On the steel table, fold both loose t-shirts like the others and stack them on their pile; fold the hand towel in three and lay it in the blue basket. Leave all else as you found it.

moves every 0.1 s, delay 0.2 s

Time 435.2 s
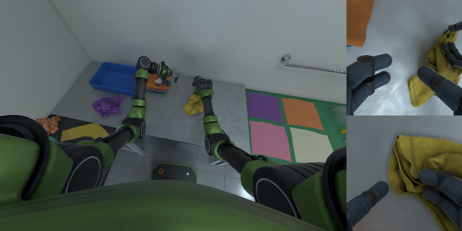C561 R545686408510594534524530408037t500473645i512525646m488528647e548645286 L496657398541589519591460494030t500524645i512477646m488477647e447640306 E505562

R503485510496489497500
R503478511495486496500
R504476509495484496500
R505475506496483496500
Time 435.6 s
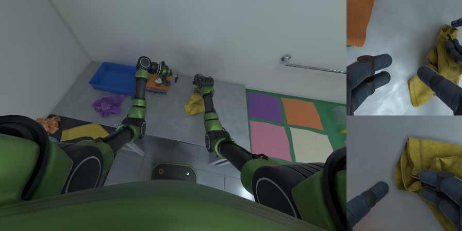C561 R546683411509594532533527409035t500473645i512525646m488526647e549642292 L496657398541589519591460494030t500524645i512477646m488477647e447640306 E505562

R506477503497482498500
R508480500498480499500
R511482498499478500500
R514484497499477501500
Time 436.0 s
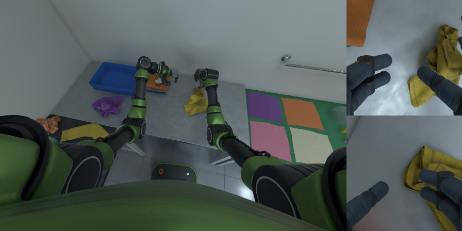C561 R548675413507595529551521417035t500473645i512525646m488525647e552638297 L496657398541589519591460494030t500524645i512477646m488477647e447640306 E505562

R517484496499477502500
R519485494499477502500
R521486492500477502500
R523487491500478501500
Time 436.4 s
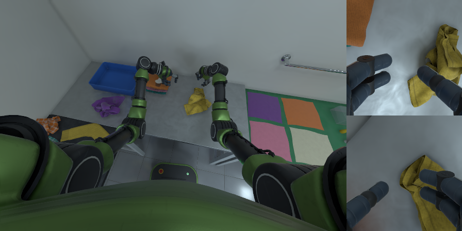C561 R552670412499596528572521433035t500473645i512525646m488525647e557635300 L495657398541589519591460494030t500524645i512477646m488477647e447640306 E505562

R524489489500479501500
R523489489500480501500
R521492489499482501500
R519493490499485501500
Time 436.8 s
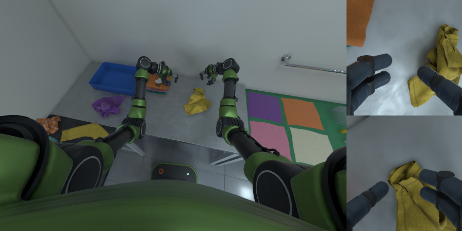C561 R560666409490596527586522454035t500473645i512525646m488525647e564632302 L495657398541589519591460494030t500524645i512477646m488477647e447640306 E505562

R517494490499487501500
R514496491500490501500
R512496492500492501500
R508498494500494500500
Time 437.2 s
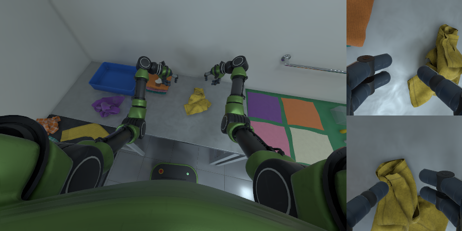C561 R566664406484596525593523470035t500473645i512525646m488525647e568629304 L495657398541589519591460494030t500524645i512477646m488477647e447640306 E505562

R505498496
R502499497
hold
hold
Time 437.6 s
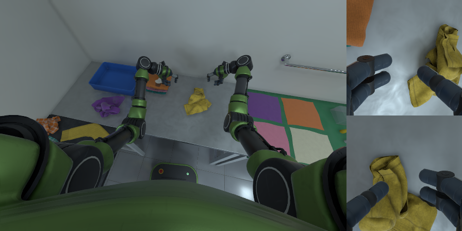C561 R568663404483596524594523476035t500473645i512525646m488525647e570629305 L495657398541589519591460494030t500524645i512477646m488477647e447640306 E505562

R497500499499500500500t500501501m500498500
R494502499498500500500t500504501i500496501m500495500
R489505499495501499500t500505500m500495500
R486509499493502498500t500505500i500495500m500496500
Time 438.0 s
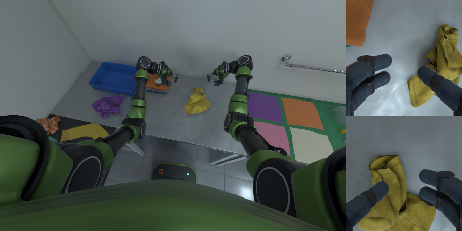C561 R568664404482596523594523476033t500474646i512525646m488524647e570628305 L495657398541589519591460494030t500524645i512477646m488477647e447640306 E505562

R482513500491503497500t500504499i500498499m500497499
R480516500490504496500t500508497i500494498m500494498
R480518500489504496500t500501500i500499500m500499500
R481520500489504496500m500501501
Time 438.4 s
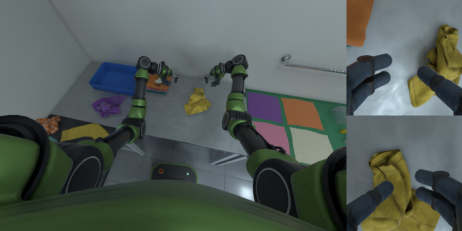C561 R563668404486598513594518472021t500481645i512520646m488518646e567626308 L495657398541589519591460494030t500524645i512477646m488477647e447640306 E505562

R484521501491503497500i500501501
R486523500494502498500
R490521500t500499500
R492520499
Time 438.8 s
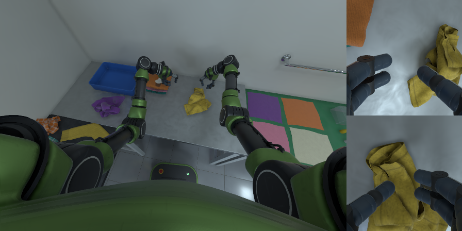C561 R558675404489599503594511467022t500480645i512520647m488519647e564623311 L495657398541589519591460494030t500524645i512477646m488477647e447640306 E505562

R494515499
R496510499
R498505499
hold
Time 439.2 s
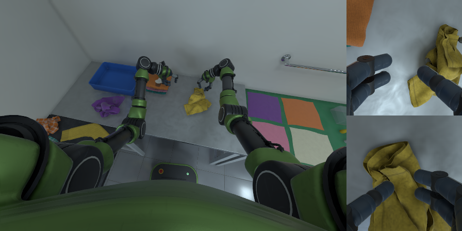C561 R555682405490599502593510466023t500479645i512520647m488519647e562622312 L495657398541589519591460494030t500524645i512477646m488477647e447640306 E505562

hold
hold
R500502499
R500505499
R500510499
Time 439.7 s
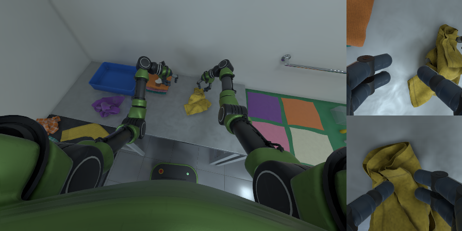C561 R555683405490599502593510466023t500479645i512520647m488519647e562622312 L495657398541589519591460494030t500524645i512477646m488477647e447640306 E505562

R500513499
R500513499
R500510499
R500506499
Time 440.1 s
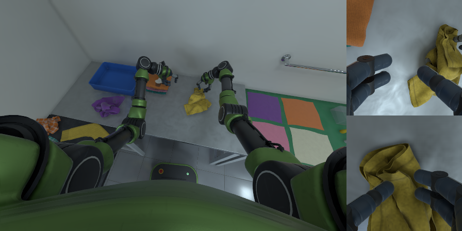C561 R555686405490599502593510466023t500479645i512520647m488519647e563621313 L495657398541589519591460494030t500524645i512477646m488477647e447640306 E505562

hold
hold
hold
hold
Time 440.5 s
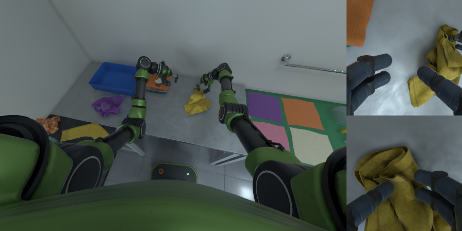C561 R555689405490599502593510466023t500479645i512520647m488519647e563621314 L495657398541589519591460494030t500524645i512477646m488477647e447640306 E505562

Rt500505500i500495500m500495500
R498498499
R497498499t500505500i500495500m500494500
R497498499t500505500i500495500m500494500
R497498499t500505500i500495500m500494500
R497498499t500505500i500495500m500494500
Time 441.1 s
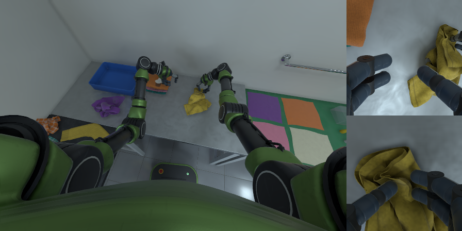C561 R554689405490599502593510466012t500485645i512515647m488514647e562621314 L495657398541589519591460494030t500524645i512477646m488477647e447640306 E505562

R497498500t500505500i500494500m500494500
Rt500505500i500494500m500494500
Rt500505500i500494500m500494500
Rt500505500i500494500m500494500
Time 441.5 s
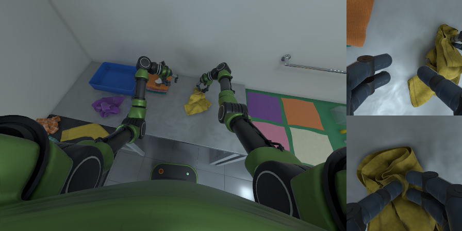C561 R554688406490599502593510466000t500491646i512508647m488507647e562620314 L495657398541589519591460494030t500524645i512477646m488477647e447640306 E505562

Rt500506499i500493499m500494499
Rt500506497i500495497m500494497
Rt500514494i500489495m500488495
Rt500520490i500484492m500483492
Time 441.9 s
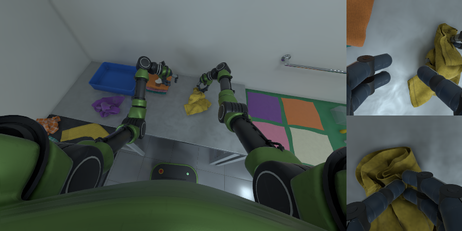C561 R554688406490599502593510466000t500493646i512506648m488504648e562620314 L495657398541589519591460494030t500524645i512477646m488477647e447640306 E505562

R499499498t500521489i500483492m500482491
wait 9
R500498498
R501496498
R502494498
R504489498
R507485498
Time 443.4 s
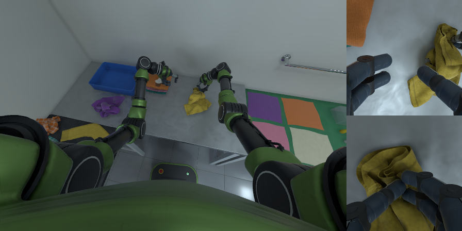C561 R554688406490599502593510466000t500493646i512505648m488503648e562621314 L495657398541589519591460494030t500524645i512477646m488477647e447640306 E505562

R511482498
R514481497500500501500
R517481497
R520482497500500502500
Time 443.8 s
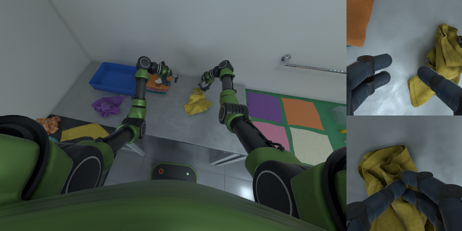C561 R556683405490599502593510466000t500493646i512505648m488503648e563621313 L495657398541589519591460494030t500524645i512477646m488477647e447640306 E505562

R522484497500500502500
R522487497500500502500
R518490497
R513494497500500501500
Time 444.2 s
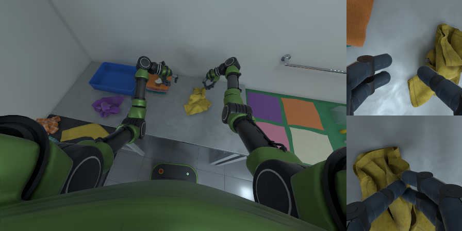C561 R564677405487599502593513466000t500493646i512506648m488503648e567620313 L495657398541589519591460494030t500524645i512477646m488477647e447640306 E505562

hold
hold
hold
R500498499
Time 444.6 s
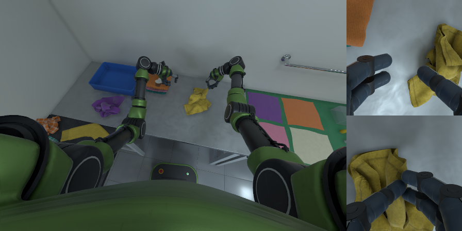C561 R567676404486599502593514466000t500493646i512506648m488503648e569620313 L495657398541589519591460494030t500524645i512477646m488477647e447640306 E505562

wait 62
L503499498499499500500t500499500m500501500
L507500497498498501500t500495499i500504499m500504499
L516500495496495501500t500498500i500502500m500502500
L524501494494492501500t500495498i500504499m500504499
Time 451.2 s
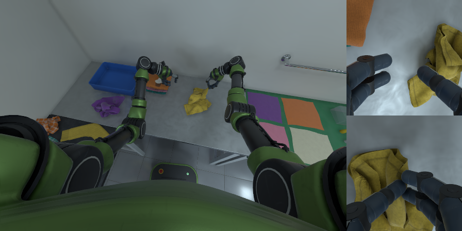C561 R567676404486599502593514466000t500493646i512506648m488503648e569619313 L496657398540590518591460495029t500523645i512478646m488477647e447640306 E505562

L533503492492489501500t500501501i500499501m500500501
L538505491490487502500
L540506490489486502500t500502501
L540507491489485503500
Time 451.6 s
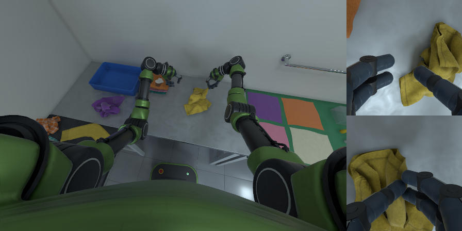C561 R567676404486599502593514466000t500493646i512506648m488503648e569619313 L504658396537592515592461507024t500521645i512480646m488480647e452640305 E505562

L537508493489485504500
L535510495489486505500
L531512496489486505500
L528513496490487506500
